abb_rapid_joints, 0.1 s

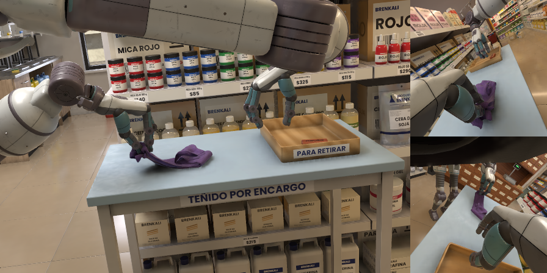R joints 83 52 -67 72 112 -93 -98, 701 -379 101, -1 0 -100, -42 91 0, 51, tips 22 22 153, 30 93 154, 6 94 154. L joints 38 22 -53 132 4 -81 34, 496 -99 73, 19 -11 -98, -85 48 -22, 0, tips 21 -45 154, 31 -65 155, 6 -63 154. Torso joints 510. Base. Camera -362 -808 406, 82 50 -28, 49 -87 -9
T_ROB_R: MoveAbsJ [83.0,52.3,-67.0,72.1,111.5,-92.8,-97.8], vmax, fine, tool0;
T_ROB_R: g_MoveTo 51.2;
T_ROB_R: Set_thumb [21.8,21.9,153.0];
T_ROB_R: Set_index [30.0,93.4,154.4];
T_ROB_R: Set_middle [5.8,93.6,154.3];
T_ROB_L: MoveAbsJ [37.9,21.7,-53.3,132.2,3.6,-81.2,34.2], vmax, fine, tool0;
T_ROB_L: g_MoveTo 0.0;
T_ROB_L: Set_thumb [21.4,-44.8,153.8];
T_ROB_L: Set_index [30.7,-64.6,155.5];
T_ROB_L: Set_middle [6.1,-63.5,153.8];
Set_torso [509.9];
Set_base [0.0,0.0,0.0];

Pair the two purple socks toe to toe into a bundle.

T_ROB_R: MoveAbsJ [83.0,52.3,-67.1,72.0,111.4,-92.8,-97.7], vmax, fine, tool0;
T_ROB_R: g_MoveTo 54.5;
T_ROB_R: Set_thumb [21.8,19.9,153.0];
T_ROB_R: Set_index [30.0,96.4,154.4];
T_ROB_R: Set_middle [5.8,96.6,154.3];
T_ROB_L: MoveAbsJ [39.1,21.7,-53.0,131.6,6.1,-81.0,33.1], vmax, fine, tool0;
T_ROB_L: Set_thumb [26.0,-84.9,135.4];
T_ROB_L: Set_index [27.9,-37.0,142.2];
T_ROB_L: Set_middle [6.7,-52.3,147.9];
